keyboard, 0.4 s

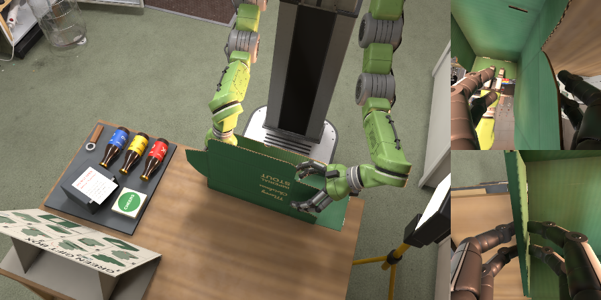R -28 1103 700, -10 99 -5, 92 7 -40, 3, tips 18 -12 142, 18 7 141, -18 8 141, -18 -11 142. L 198 1005 548, -78 61 14, -13 6 -99, 84, tips 18 50 147, 18 -50 147, -18 -50 147, -18 50 147. Base. Camera 1910, 0 83 56, 100 1 0

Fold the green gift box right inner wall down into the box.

R> d1 r1 w1 x3 L> x1
